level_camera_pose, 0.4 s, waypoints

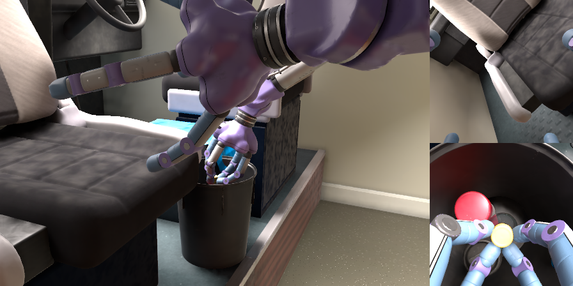R 12 475 1180, -40 91 -5, 57 29 77, 22, tips 0 -26 179, 23 8 178, 0 15 174, -14 -1 174. L -96 83 535, -82 29 49, 52 2 85, 195, tips 0 110 179, 110 0 179, 0 -110 179, -110 0 179. Camera 713, 0 30 95, 100 -1 0
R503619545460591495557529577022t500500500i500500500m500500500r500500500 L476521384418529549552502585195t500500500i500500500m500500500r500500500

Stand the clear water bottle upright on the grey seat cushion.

R504619544463593495557526578007t500513493i488488495m501496497r502500499
